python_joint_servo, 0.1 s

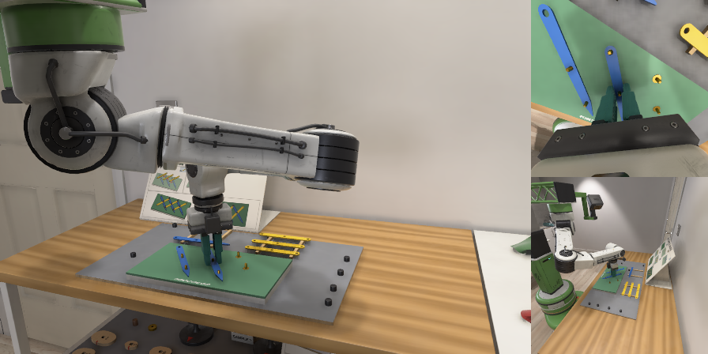R joints 55 79 -104 119 -107 84 23, 670 33 40, 0 0 -100, 70 -72 0, 15. Torso joints 414. Base. Camera -76 -484 461, 87 43 -25, 44 -90 -4
arm.servo_j([0.963, 1.375, -1.821, 2.084, -1.868, 1.458, 0.394])
arm.gripper.move(0.015)
torso.move(0.414)
base.move(0.000, 0.000, 0.000)

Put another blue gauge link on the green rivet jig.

arm.servo_j([0.963, 1.373, -1.824, 2.082, -1.871, 1.456, 0.393])
arm.gripper.move(0.027)
